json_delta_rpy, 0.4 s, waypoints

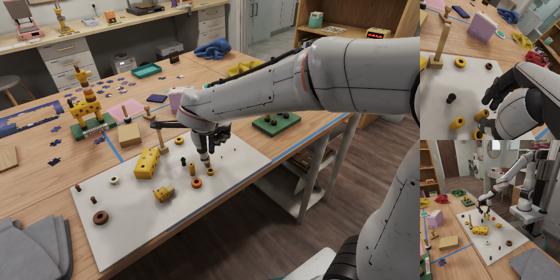R 563 32 63, 3 -1 -100, 80 -60 3, 27, tips 22 42 177, 34 91 179, 9 90 178, -14 57 93, -31 55 84. Base. Camera 36 286 586, 69 -36 -63, -50 -86 -7

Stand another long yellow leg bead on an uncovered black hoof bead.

{"arm": {"position": {"x": -0.7, "y": 0.0, "z": -10.7}, "rotation": {"roll": 0.0, "pitch": -0.2, "yaw": 0.0}, "thumb": {"thumb_x": 0.0, "thumb_y": -0.8, "thumb_z": 0.0}, "ring": {"ring_x": 0.0, "ring_y": 0.1, "ring_z": 0.1}, "little": {"little_x": 0.2, "little_y": -0.1, "little_z": -0.1}}, "base": {"forward": 0.1, "left": 0.0, "turn_left": 0.0}}
